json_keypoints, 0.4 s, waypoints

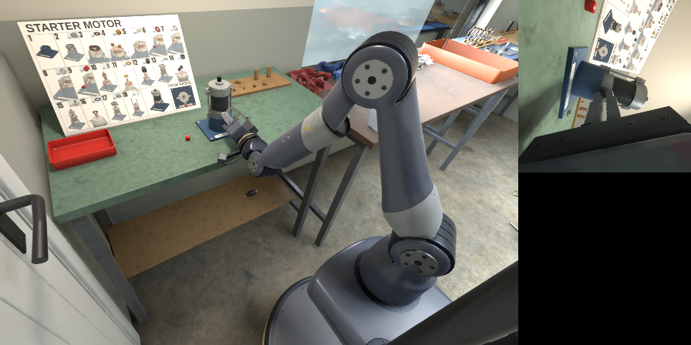R 623 176 918, 100 -1 1, -1 58 81, 9. Base. Camera 2 481 1353, 59 -43 -69, -51 -85 9
{"arm": {"points": [503.3, 176.4, 915.9, 623.4, 167.1, 905.7, 623.2, 184.1, 929.3]}, "base": [0.0, 0.0, 0.000]}

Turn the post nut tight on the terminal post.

{"arm": {"points": [502.9, 176.6, 915.6, 623.0, 178.9, 903.3, 622.8, 171.5, 928.5]}}
